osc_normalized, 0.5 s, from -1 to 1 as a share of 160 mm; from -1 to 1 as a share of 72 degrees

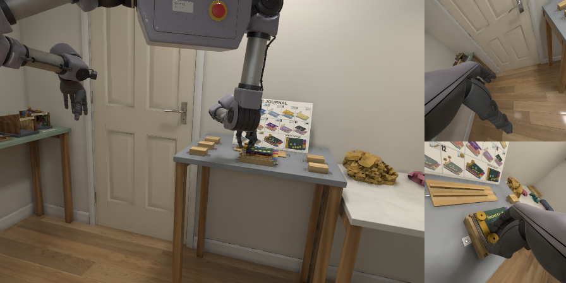R 365 -350 78, 0 0 -100, 7 -100 0, 25, tips 15 26 125, 22 67 125, 5 65 125, -12 42 56, -28 39 51. L 292 343 216, 0 0 -100, -100 0 0, 96, tips 15 12 123, 26 -105 124, 5 -106 125, -16 -106 122, -40 -102 103. Base. Camera -815 146 400, 93 -26 -24, -26 -96 7

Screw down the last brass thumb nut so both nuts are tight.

[-0.001, 0.002, 0.000, -0.002, 0.001, 0.803, 0.41, -0.001, -0.003, -0.006, 0.000, 0.000, 0.000, 0.000, 0.007, 0.001, 0.000, -0.009, 0.039, 0.004, -0.008, 0.029, 0.000, 0.000, 0.000, 0.000, 0.000, 0.000, -1.00, 0.000, 0.000, 0.000, 0.000, 0.000, 0.000, 0.000, 0.000, 0.000, 0.000, 0.000, 0.000, 0.000, 0.000, 0.000, 0.000, 0.000, 0.000]
